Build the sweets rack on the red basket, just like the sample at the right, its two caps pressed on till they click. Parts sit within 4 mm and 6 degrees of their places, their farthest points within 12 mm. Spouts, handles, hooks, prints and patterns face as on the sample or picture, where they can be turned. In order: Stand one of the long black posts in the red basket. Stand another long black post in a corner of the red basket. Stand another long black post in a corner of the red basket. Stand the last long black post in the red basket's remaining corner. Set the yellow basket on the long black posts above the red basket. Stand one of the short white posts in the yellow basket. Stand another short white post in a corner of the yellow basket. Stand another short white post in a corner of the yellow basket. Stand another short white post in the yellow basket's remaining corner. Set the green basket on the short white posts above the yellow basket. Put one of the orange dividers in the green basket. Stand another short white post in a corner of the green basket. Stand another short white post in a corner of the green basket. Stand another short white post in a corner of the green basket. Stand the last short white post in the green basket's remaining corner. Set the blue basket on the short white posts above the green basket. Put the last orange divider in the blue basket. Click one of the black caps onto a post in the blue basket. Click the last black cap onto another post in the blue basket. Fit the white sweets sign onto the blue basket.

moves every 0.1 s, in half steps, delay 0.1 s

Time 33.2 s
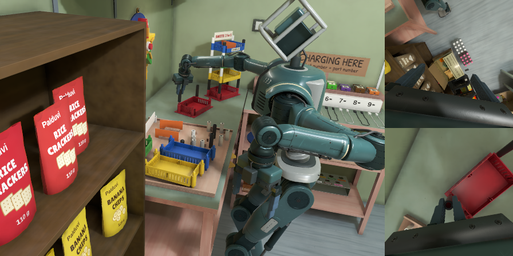C525 R490659712485595526588501548018e572599684 L547636428500600500563500422110e621594437

R500512500
R500512500
R500510500
R500512500
R500512500
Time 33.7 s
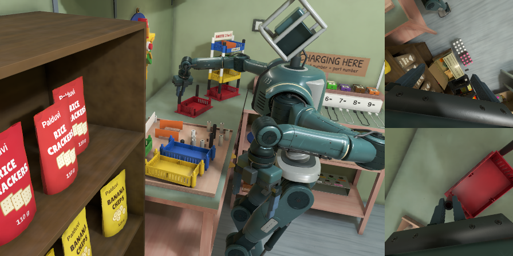C525 R490661712485595526588501548018e571601684 L547636428500600500563500422110e621594437

R500514500
R502516500
R502516502
R502516502
R502520502
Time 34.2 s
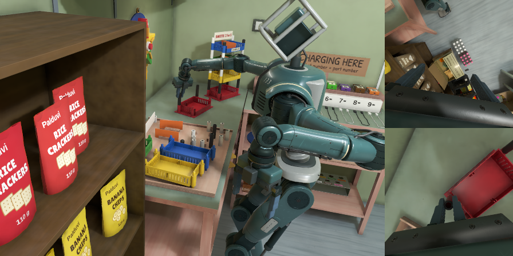C525 R490663712484595526588501548018e571601684 L547636428500600500563500422110e621594437

R502524502
R502526502
hold
hold
R502528502
R502532502
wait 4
R502534502
R502538502
hold
hold
